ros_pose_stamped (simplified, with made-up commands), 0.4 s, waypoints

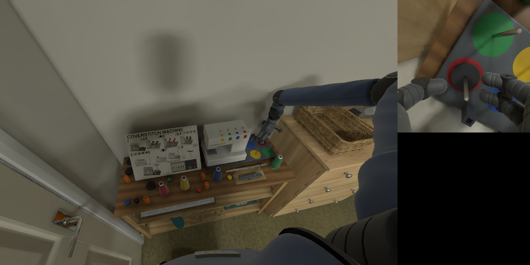R 754 -649 55, 0 0 -100, -48 88 0, 51, tips 0 -37 160, 15 36 162, -15 36 162. Base. Camera 137 -28 880, 68 -15 -71, -22 -98 0
pose: {position: {x: 0.7537, y: -0.6490, z: 0.0553}, orientation: {x: -0.247, y: 0.969, z: 0.001, w: 0.002}}
gripper: {position: 0.0506}
thumb: {thumb_x: 0.0000, thumb_y: -0.0373, thumb_z: 0.1602}
index: {index_x: 0.0152, index_y: 0.0358, index_z: 0.1618}
middle: {middle_x: -0.0152, middle_y: 0.0359, middle_z: 0.1618}
base: {forward: 0.0000, left: 0.0000, turn_left: 0.000}

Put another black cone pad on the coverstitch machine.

pose: {position: {x: 0.7173, y: -0.6294, z: 0.1407}, orientation: {x: -0.241, y: 0.971, z: 0.003, w: -0.001}}
gripper: {position: 0.0511}
thumb: {thumb_x: 0.0000, thumb_y: -0.0374, thumb_z: 0.1603}
index: {index_x: 0.0152, index_y: 0.0366, index_z: 0.1622}
middle: {middle_x: -0.0152, middle_y: 0.0356, middle_z: 0.1617}
base: {forward: 0.0001, left: 0.0000, turn_left: 0.000}
